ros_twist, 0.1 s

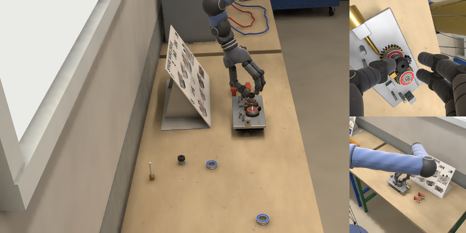R 559 -354 125, -39 30 -87, -70 51 49, 33, tips 0 -30 177, 15 25 178, -15 26 178. Base. Camera 829 1416 1124, 2 -85 -52, -100 3 -8

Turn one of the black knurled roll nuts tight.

twist: {linear: {x: -0.055, y: 0.001, z: 0.000}, angular: {x: 0.00, y: 0.00, z: 0.00}}
gripper: {position: 0.019}
thumb: {thumb_x: 0.000, thumb_y: 0.000, thumb_z: 0.000}
index: {index_x: 0.000, index_y: 0.000, index_z: 0.000}
middle: {middle_x: 0.000, middle_y: 0.000, middle_z: 0.000}
cmd_vel: {linear: {x: 0.000, y: 0.000}, angular: {z: 0.00}}
